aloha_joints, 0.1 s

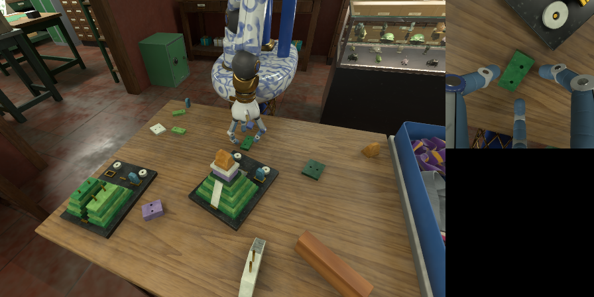R joints -36 34 -16 135 35 16 83, 356 112 837, -1 0 -100, -8 -100 0, 60, tips 0 -38 146, 33 19 147, -33 19 146. Torso joints 571. Base. Camera 896 278 1318, -65 -31 -69, -37 93 -7
[-0.622, 0.587, -0.286, 2.352, 0.606, 0.279, 1.444, 0.42, 0.000, -0.038, 0.146, 0.033, 0.019, 0.147, -0.033, 0.019, 0.146, 0.571, 0.000, 0.000, 0.000]

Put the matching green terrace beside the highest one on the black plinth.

[-0.565, 0.637, -0.222, 2.344, 0.640, 0.224, 1.406, 0.43, 0.000, -0.038, 0.146, 0.033, 0.019, 0.146, -0.033, 0.019, 0.147, 0.571, 0.000, 0.000, 0.000]
